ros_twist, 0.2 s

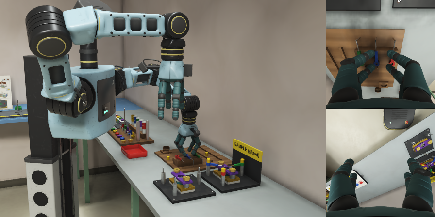R 389 -271 381, 0 0 -100, 0 100 0, 112, tips 19 -66 131, 19 66 131, -19 66 131, -19 -66 131. L 386 283 78, -4 9 -100, -85 -53 -1, 25, tips 19 21 131, 19 -20 131, -19 -20 131, -19 21 131. Base. Camera 509 -1156 566, -16 97 -20, 99 16 1

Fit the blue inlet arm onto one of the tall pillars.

right_twist: {linear: {x: -0.001, y: 0.002, z: 0.001}, angular: {x: 0.00, y: 0.00, z: 0.00}}
right_gripper: {position: 0.112}
right_thumb: {thumb_x: 0.000, thumb_y: 0.000, thumb_z: 0.000}
right_index: {index_x: 0.000, index_y: 0.000, index_z: 0.000}
right_middle: {middle_x: 0.000, middle_y: 0.000, middle_z: 0.000}
right_ring: {ring_x: 0.000, ring_y: 0.000, ring_z: 0.000}
left_twist: {linear: {x: -0.038, y: 0.118, z: 0.005}, angular: {x: 0.00, y: 0.04, z: 0.00}}
left_gripper: {position: 0.025}
left_thumb: {thumb_x: 0.000, thumb_y: 0.000, thumb_z: 0.000}
left_index: {index_x: 0.000, index_y: 0.000, index_z: 0.000}
left_middle: {middle_x: 0.000, middle_y: 0.000, middle_z: 0.000}
left_ring: {ring_x: 0.000, ring_y: 0.000, ring_z: 0.000}
cmd_vel: {linear: {x: 0.000, y: 0.000}, angular: {z: 0.00}}
